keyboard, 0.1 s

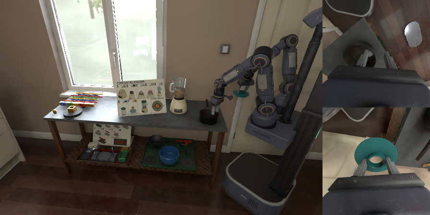R 670 604 1392, -4 97 25, -99 0 -14, 55. L 396 663 1154, -2 100 2, -70 0 -71, 46. Base. Camera 811, 0 48 88, 100 0 0

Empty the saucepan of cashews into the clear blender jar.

R> x10 B 1 -6 3.5
